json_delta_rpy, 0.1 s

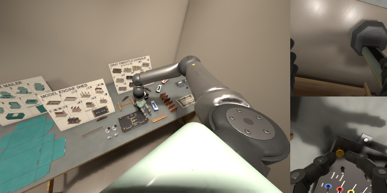R 512 -267 59, 0 -1 -100, -96 -28 0, 11, tips 0 -13 144, 23 90 138, 0 16 146, -23 87 142. L 318 484 383, 0 0 -100, 0 -100 0, 126, tips 0 76 145, 23 -74 147, 0 -74 147, -23 -74 147. Base. Head -34 49. Camera 119 -43 741, 54 -37 -75, -57 -82 0

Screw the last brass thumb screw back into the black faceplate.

{"right": {"position": {"x": 0.2, "y": -0.5, "z": 0.1}, "rotation": {"roll": 0.0, "pitch": 0.1, "yaw": 9.9}, "grip": 0.13, "thumb": {"thumb_x": 0.0, "thumb_y": -1.0, "thumb_z": 0.0}}}
